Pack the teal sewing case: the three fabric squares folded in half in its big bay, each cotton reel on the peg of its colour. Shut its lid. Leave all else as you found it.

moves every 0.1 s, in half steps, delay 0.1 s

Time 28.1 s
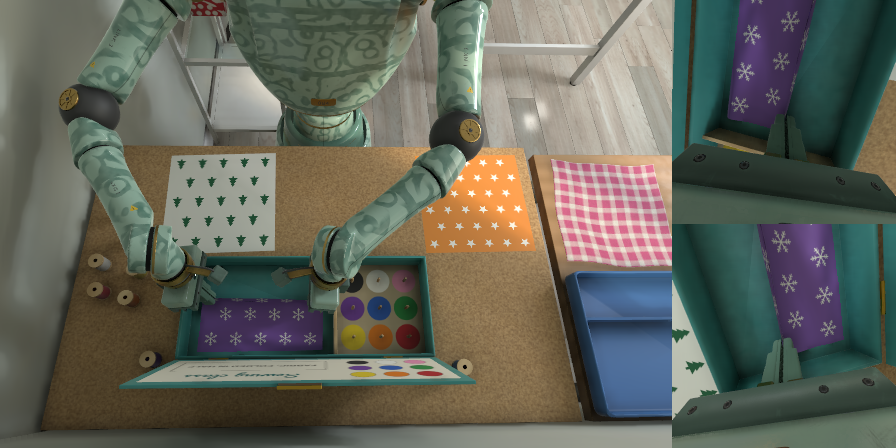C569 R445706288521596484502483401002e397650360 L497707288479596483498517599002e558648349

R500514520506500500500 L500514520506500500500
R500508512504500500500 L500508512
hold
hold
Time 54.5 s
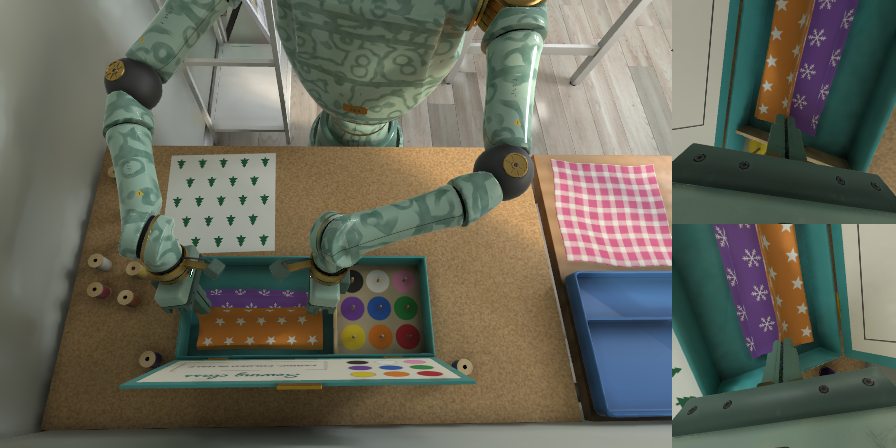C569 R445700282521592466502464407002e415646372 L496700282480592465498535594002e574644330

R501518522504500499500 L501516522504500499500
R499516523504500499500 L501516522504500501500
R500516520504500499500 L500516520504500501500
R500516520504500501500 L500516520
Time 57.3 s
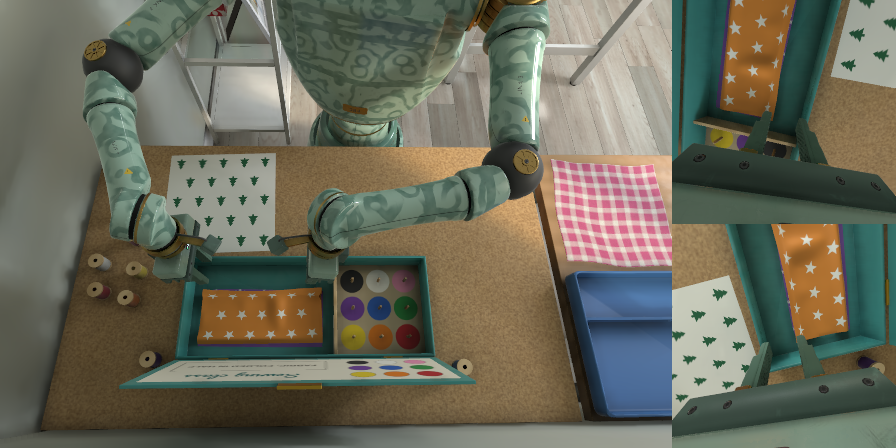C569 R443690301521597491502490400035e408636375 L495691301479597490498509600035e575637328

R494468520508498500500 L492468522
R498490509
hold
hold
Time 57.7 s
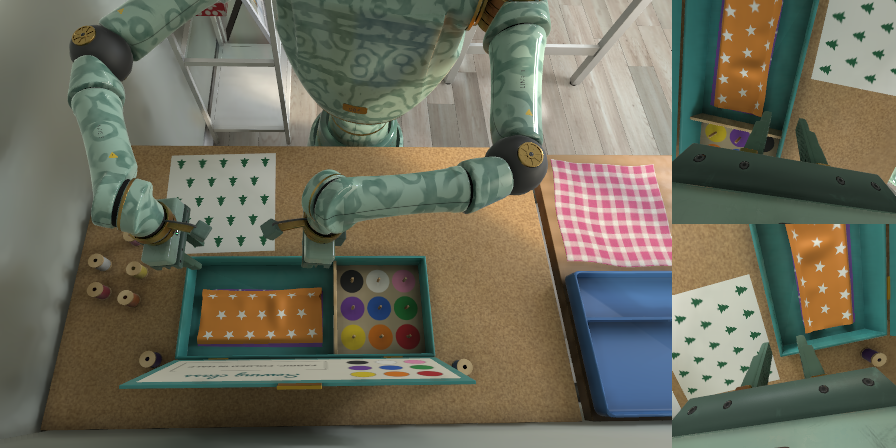C569 R442685305521598496503495400035e407634376 L494686305479598494497506600035e575635328

R478502529502500500503 L478502531502500500503
R457504556504500501506 L457504560504500501506
R445506571 L448506572506498499500e459518509
R447506570504498499500 L448506572506498499503
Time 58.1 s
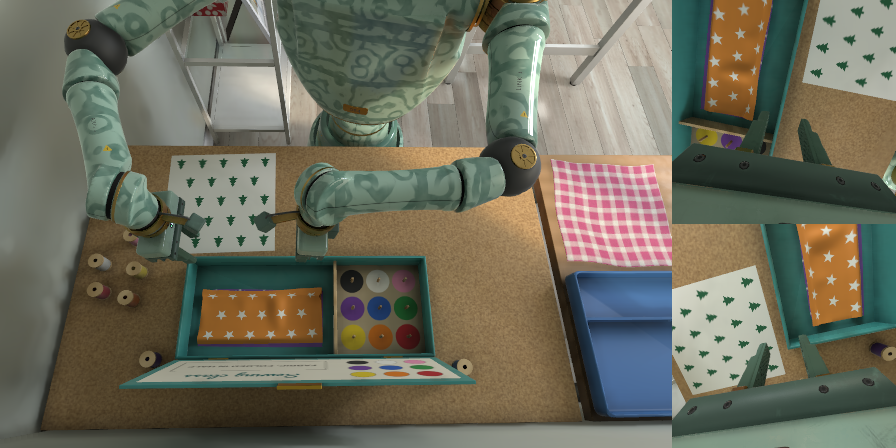C569 R436686312521598497503497400041e399634385 L488686313479598495497504600041e569637329

R449506568506498499500 L447506570504498501500
R454506563506498501500 L452506565504498501500
R472504541 L470504541
R491500514502498500503 L491500514
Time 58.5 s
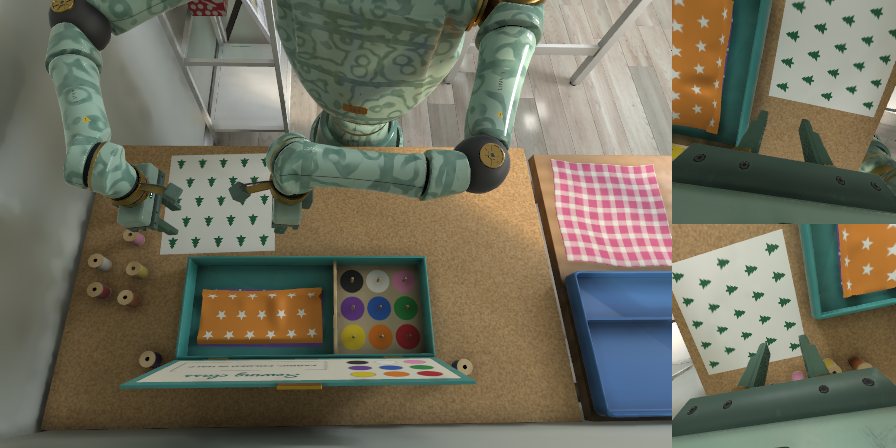C569 R425687326521598501504500400041e393633396 L477688327480598499495500600044e560639331

hold
hold
hold
hold
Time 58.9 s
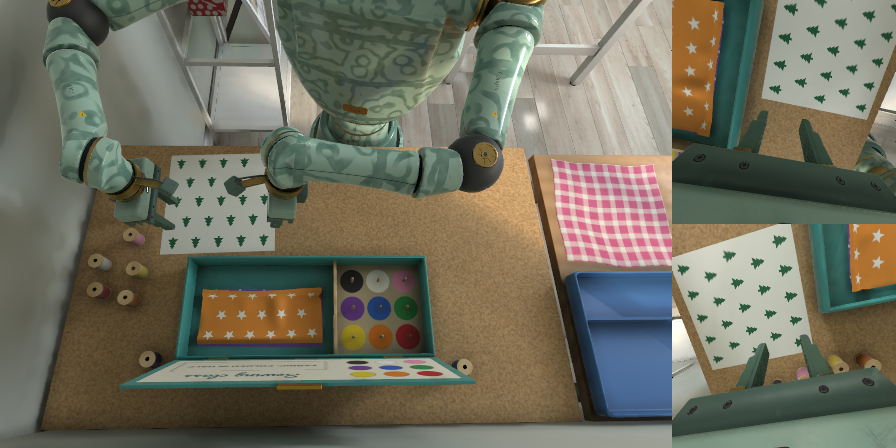C569 R425687326521598501505500400044e393633396 L477688327480598499495500600044e560639331

R488512521 L488512523
R476524542 L477526544
R470530551 L470530553
R470528551 L470528551
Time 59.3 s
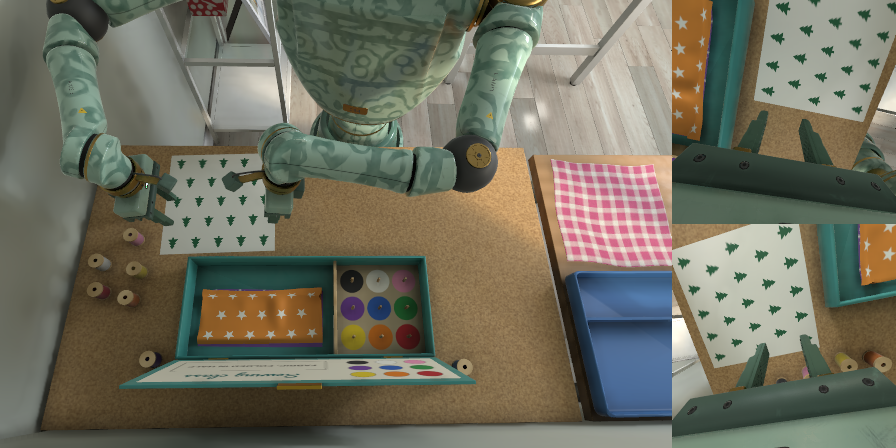C569 R421691332521598501505500400044e390634403 L473692333480598499495500600044e556642333

R473528549500498500500 L471528549
R475530546 L473528547500498502500
R481534535 L483534536
R492536520 L492536520
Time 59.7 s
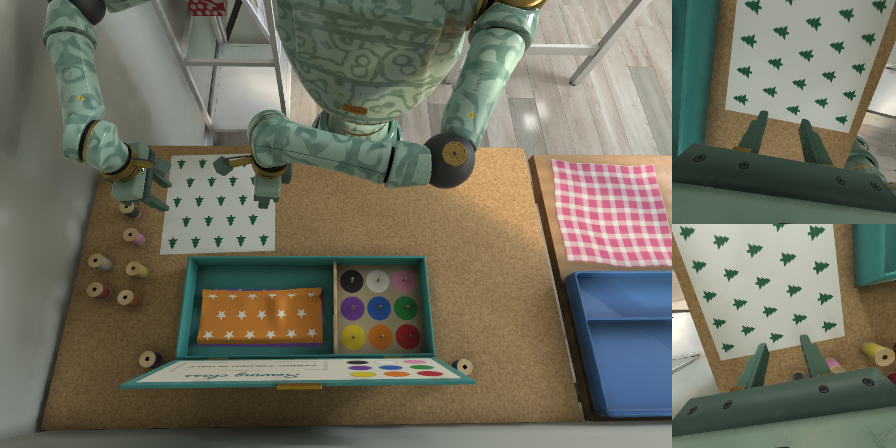C569 R415698342521598501506500400044e387635412 L467698344479598499494500600044e550647337

R496538511 L496538511
R496538511 L498538511
R498538509 L498538509
R500532502 L498534502
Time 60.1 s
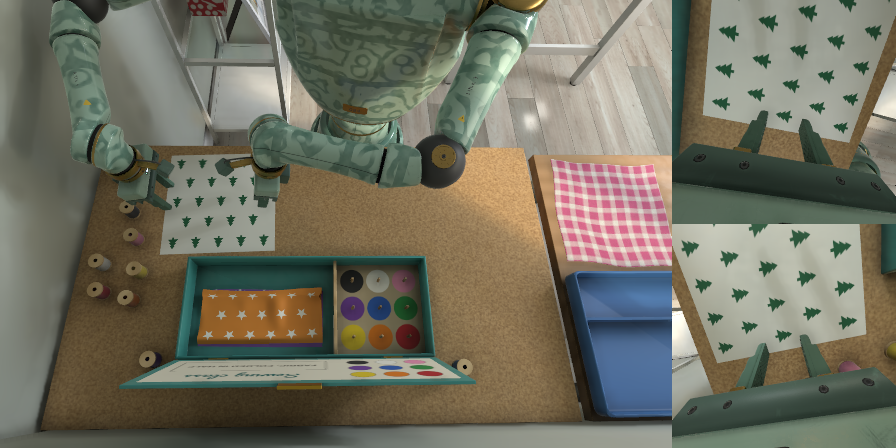C569 R414706344521598501506500400044e387637413 L466707346479598498494500600044e549652339

R502520500 L502520500
hold
hold
hold
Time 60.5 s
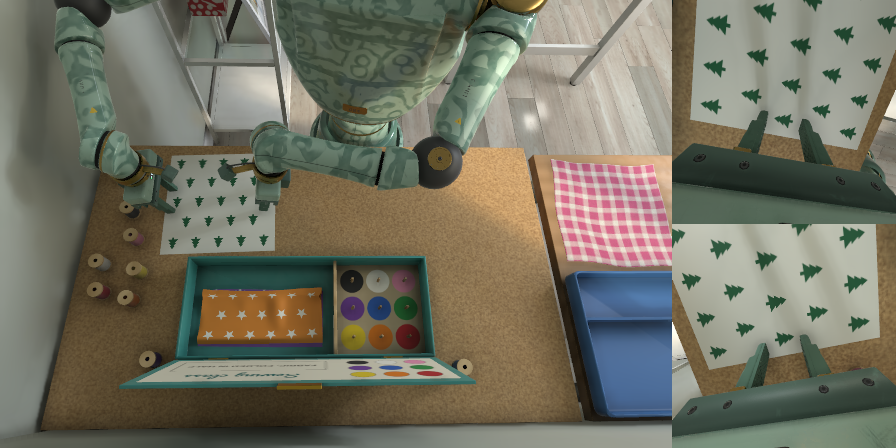C569 R414710344521598501506500400044e387638413 L466711346479598499494500600044e550653339

R506504499 L504504499
R509510496 L506508499e507512503
R507510496 L506508499
R504508499 L502506500
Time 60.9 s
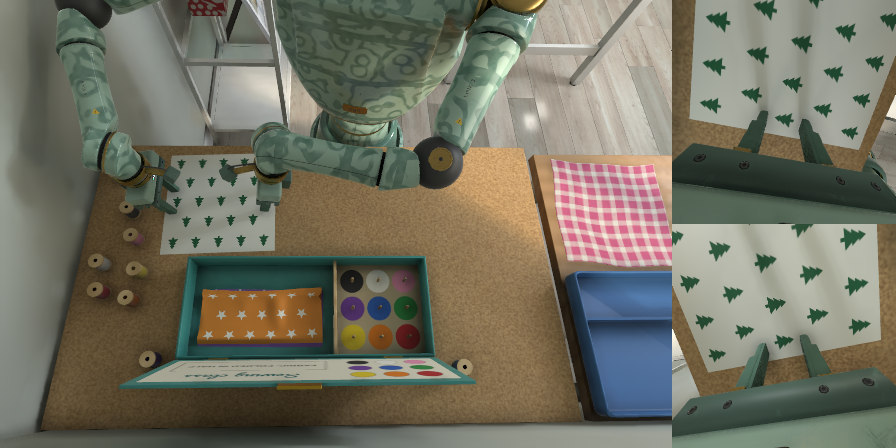C569 R415711344521598501505500400044e388639412 L467712346479598499494500600044e550655340

R504512499 L500506500
R504514499 L500506500
R504514499500500498490 L500506500502500500490
hold
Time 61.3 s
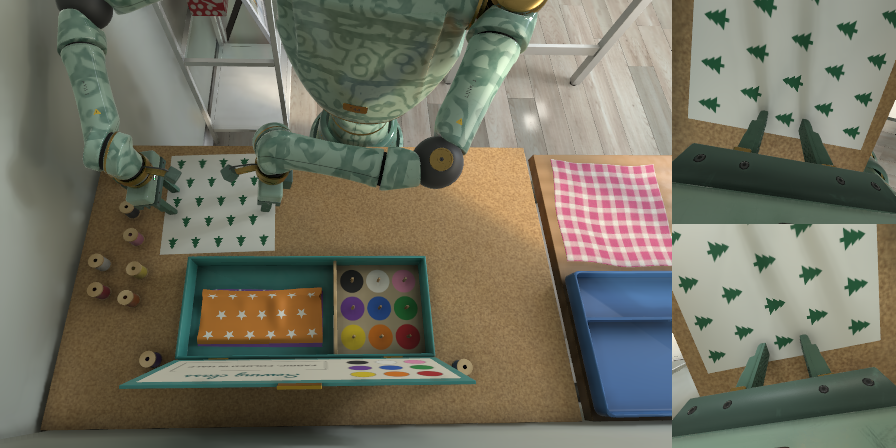C569 R415711344520598501505500400044e388639412 L467712346479598498494501600044e550655340

hold
hold
R502514500500498500490 L500506500500500498490
hold
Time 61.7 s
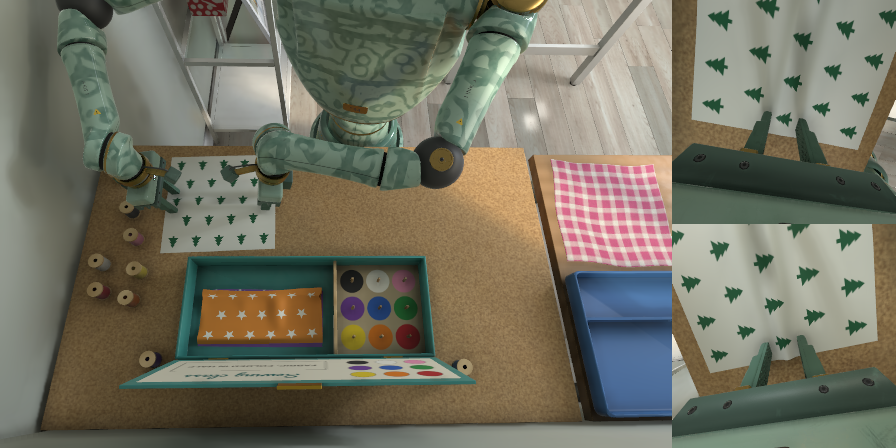C569 R416711344520598501505500400029e388639412 L467712346479598498494501600026e550655340

hold
hold
R502512502502500498490 L500506500502500500492
hold
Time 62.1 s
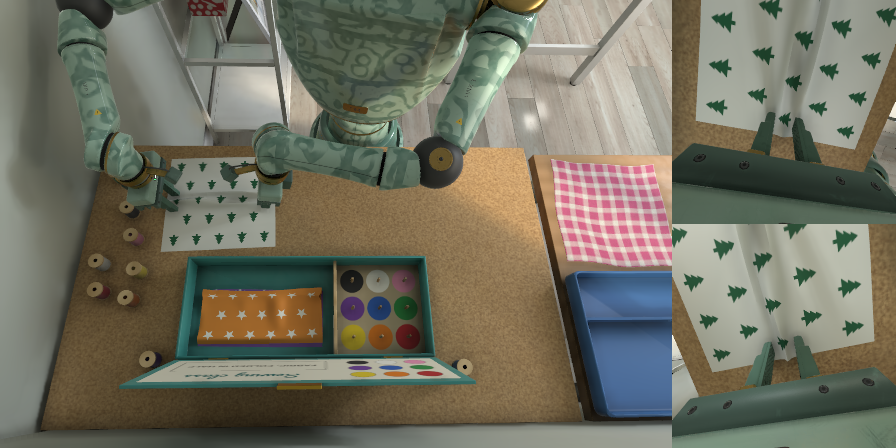C569 R416711344520598501505500400021e388639412 L467712346479598498495501600018e550655340

hold
R502512502500498500497
hold
hold
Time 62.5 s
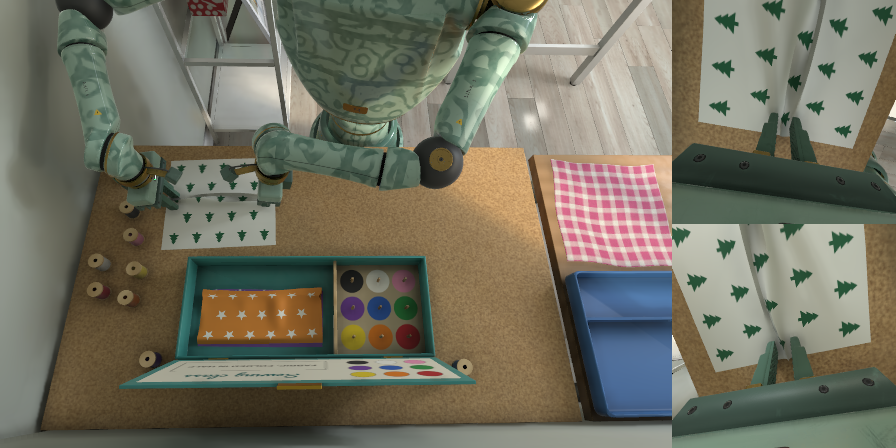C569 R416711344520598501506500400019e388639412 L467712346479598498495500600018e550655340

R500512502502500498490 L500506500500500500491
hold
R500512502
hold
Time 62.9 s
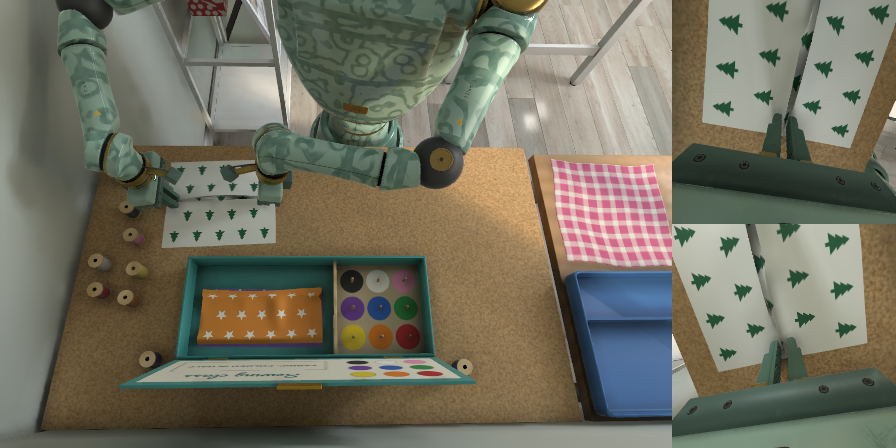C569 R416711344521598501506500400010e388639411 L467712346479598498495501600008e550655340

R500512502500500500495 L500506500502498500495
R500512502500500500495
hold
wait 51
R500498502 L500492500
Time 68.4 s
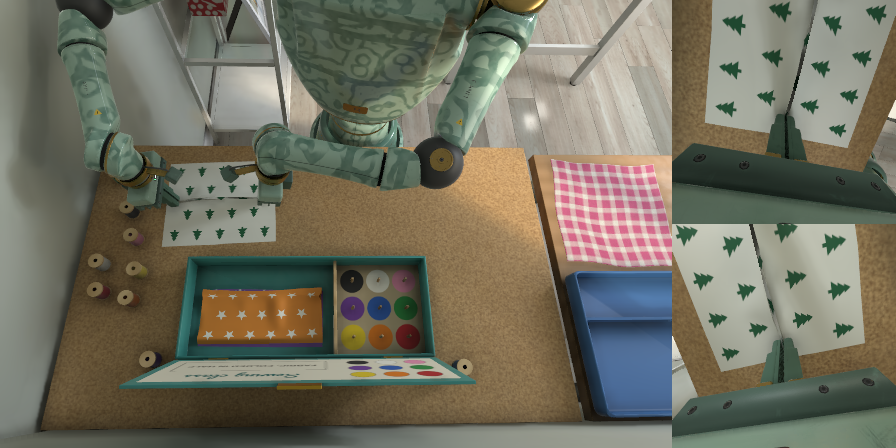C569 R416711344520598501506499400003e388639412 L467712346479598499494500600002e550655340

R500484502 L500478500
R500472500 L500468500
R502464502 L502464502
R504456499 L504458499
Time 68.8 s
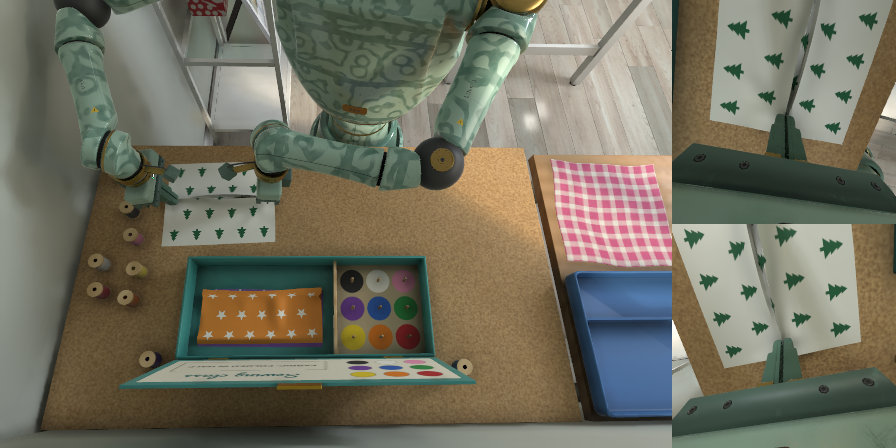C569 R416707344520598501506500400002e387637412 L467707346479598499494500600002e550651338

R504450497 L505450497
R505448495 L507448496
R505446497 L505446497
R505446497 L505446497
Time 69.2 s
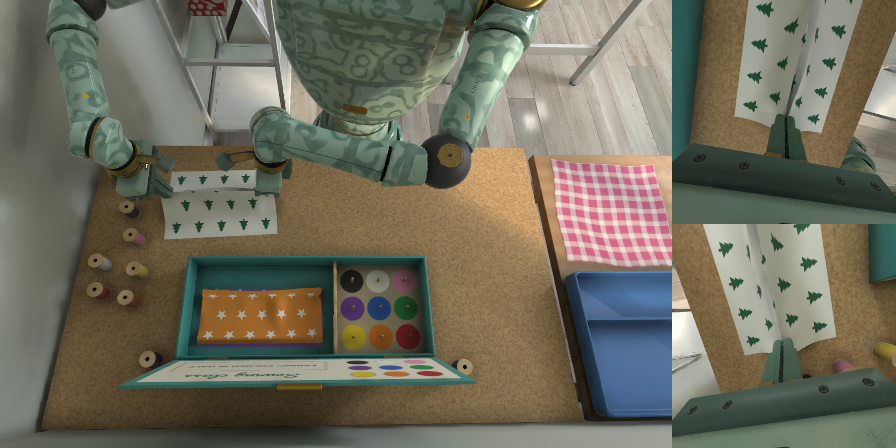C569 R417696343520598501506500400002e387634413 L468696345479598499494500600002e551644336

R507448494 L507448494498502498500
R515450485498500498500 L515450485
R525450472496500499500 L525450472496500499500e521472485
R530450467496502501500 L530452467494500499500
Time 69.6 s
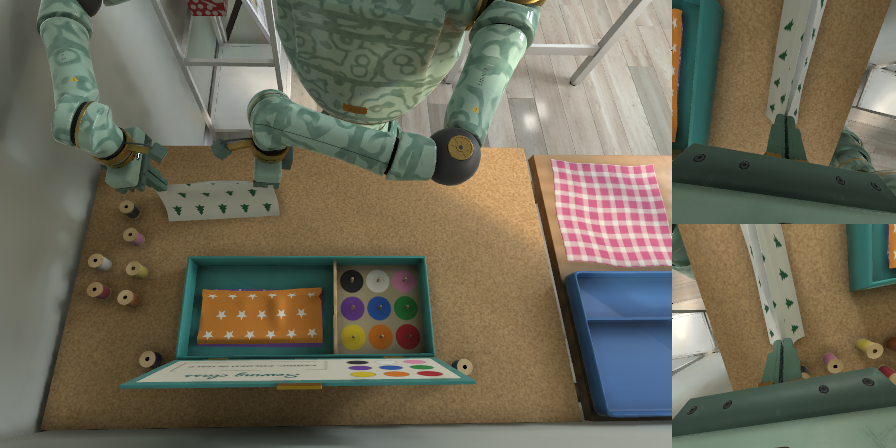C569 R419685341521598500506498400002e387631410 L470685342479598497494501600002e554637333

R530450467494502501500 L530452467494502499500
R528450470492500500500 L528452468494502499500
R528452468494500499500 L529452465494500499500
R531464455494502499500 L531464453492500500500
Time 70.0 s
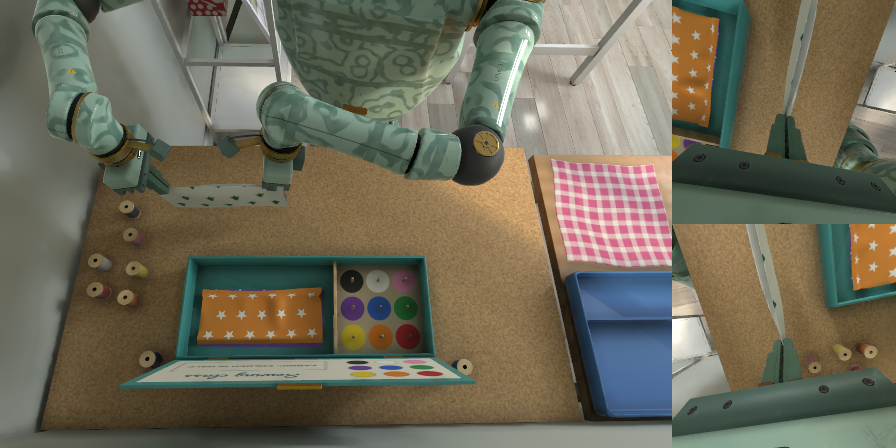C569 R425674334521598495505494400002e389629403 L476674335479598493495506600002e560630330

R535476442492502500500 L534478440492502500500
R536484437490502500500 L535484435492502500500
R536482437490502500500 L535482435489502498500
R536482439490502500500 L535482435489500498500
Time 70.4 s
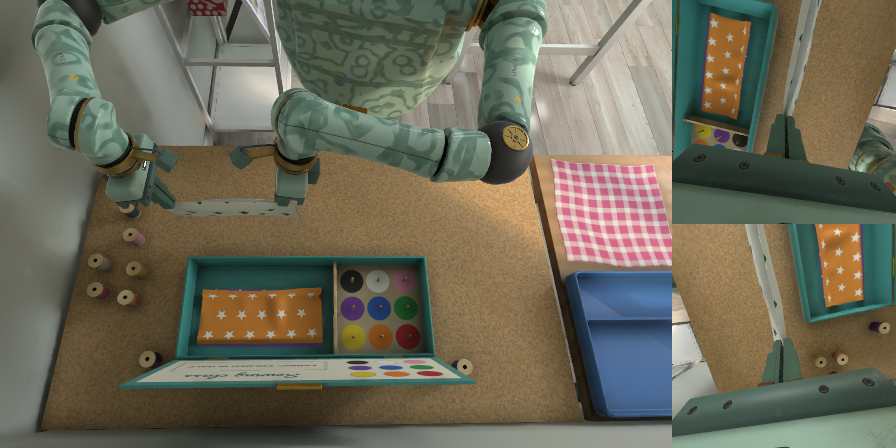C569 R433669321521597489504488401002e394628392 L484669322479597487496512599002e568625328

R534484438489500498500 L535482435490500500500
R531490432487500499500 L530490430490502500500
R526496427486502501500 L523498426488502501500e518502498
R521498426486502501500 L521500424487500499500e512504499
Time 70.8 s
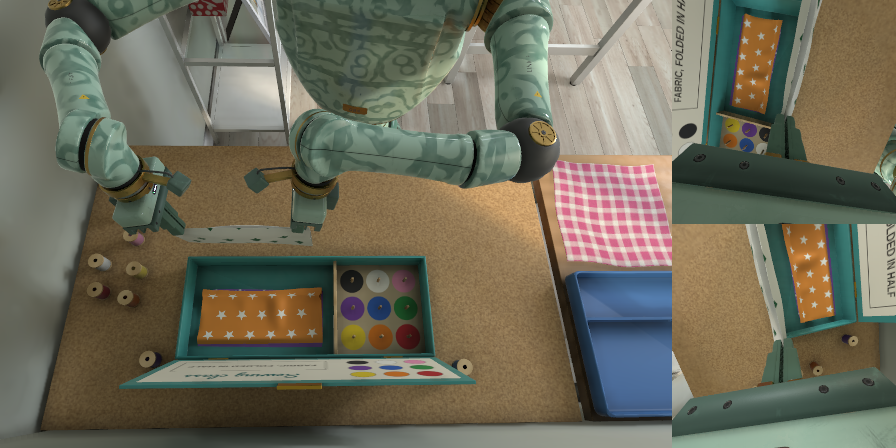C569 R440666307521596482503481402002e401628381 L491666307480596480498520598002e574623327

R521498426486500501500 L523500424487500499500
R521500426486500501500 L521498426486500501500
R519500426485500499500 L522498428486500501500
R513502434487500499500 L514502432488500501500
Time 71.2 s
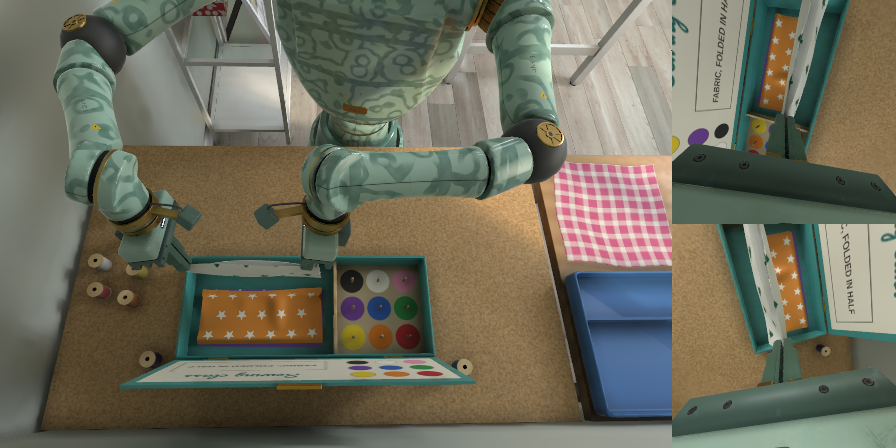C569 R445666290521594473503472404002e410628372 L496666291480594471498529596002e576623327

R504506440488502501500 L504506440488500501500
R500508443488502501500 L499506445487500499500
R500506443488500501500 L501506445487500499500
R500506443488500501500 L501506445488500501500
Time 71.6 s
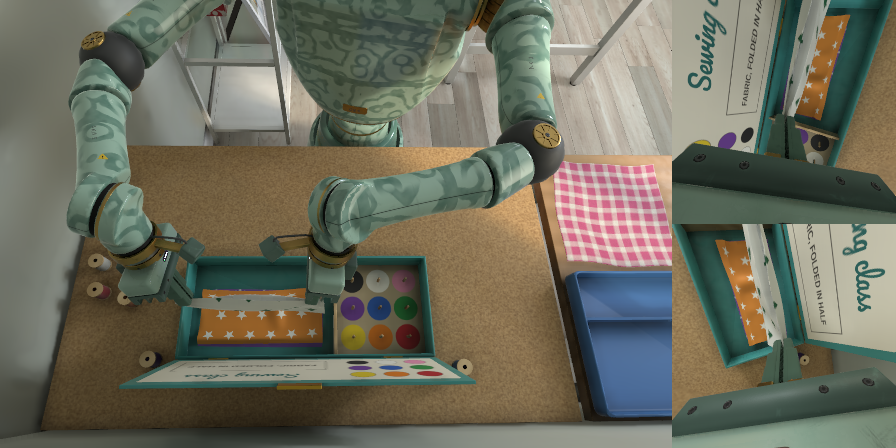C569 R446668277522591465502464407002e419629365 L497668277481591463498537593002e573624327

R499508447488500501500 L501508447490500502500
R498516464490500502500 L498516464492500502500
R497524478 L498524480
R497528486 L499526486
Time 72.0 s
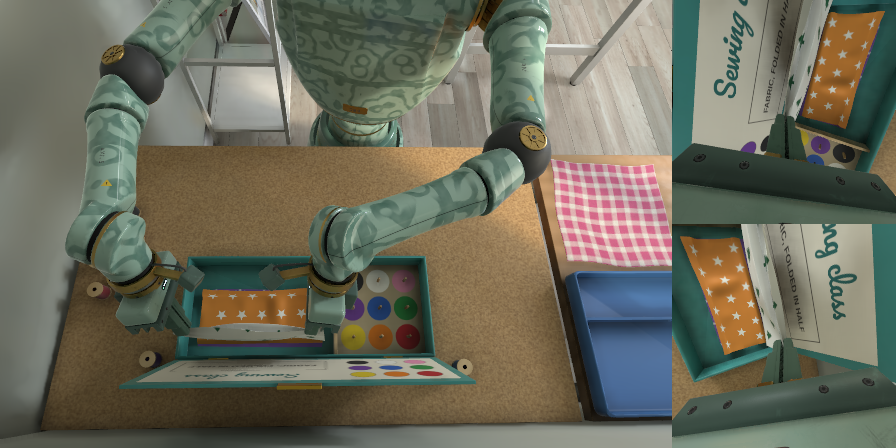C569 R446670267521589459502458409002e426630361 L497671267480589458498543590002e570627328

R499528488498500500500 L501526487498500500500
R499528486 L501528487
R501526487498500498500 L499526488498500500500
R501516494 L501516494
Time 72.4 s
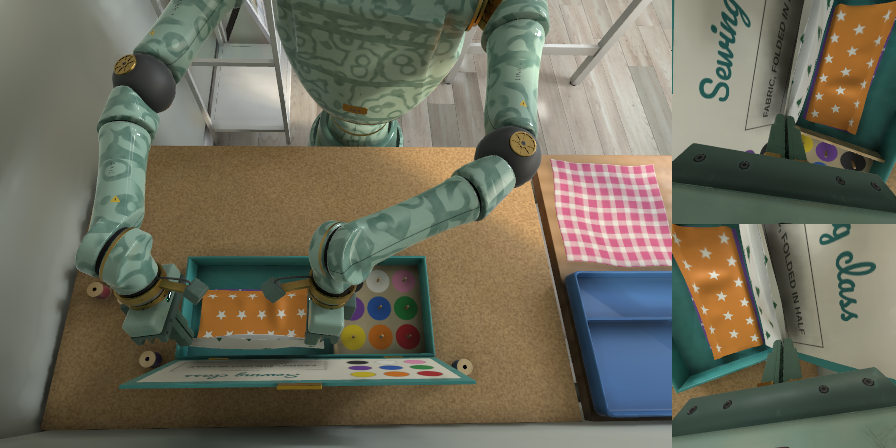C569 R446677264521588458502457410002e430633359 L497677264480588457498543590002e568630328

hold
hold
hold
hold
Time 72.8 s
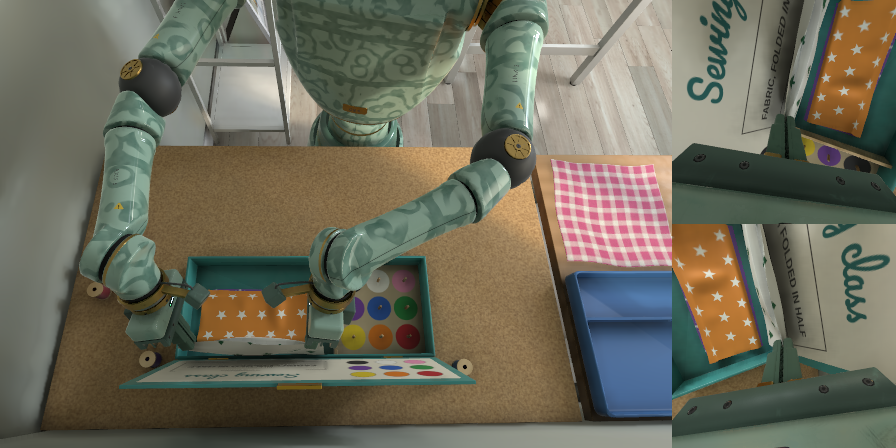C569 R446678263522588458502456410002e430633359 L497678264480588457498544590002e568631328

hold
hold
R500510500 L500510500
R500522498 L500522498
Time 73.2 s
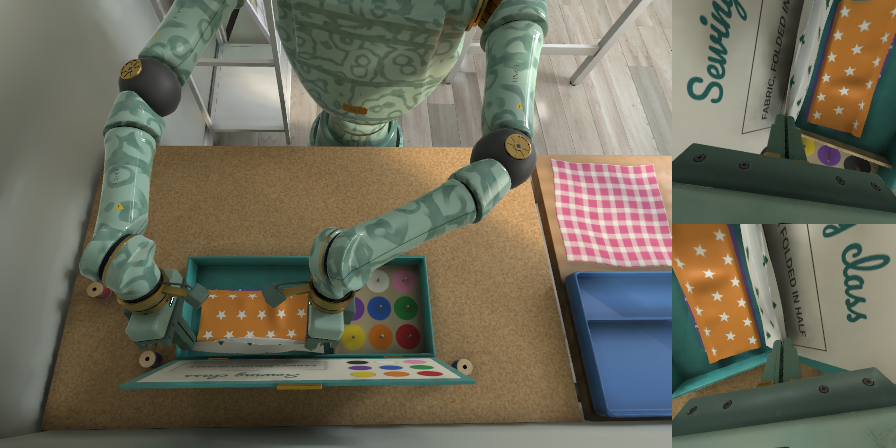C569 R446678263522588458502456410002e430634359 L497678263480588457498544590002e568631328

R501528496 L500528498
R500526498 L500526500
R502516510 L500516508
R502506520 L500506518
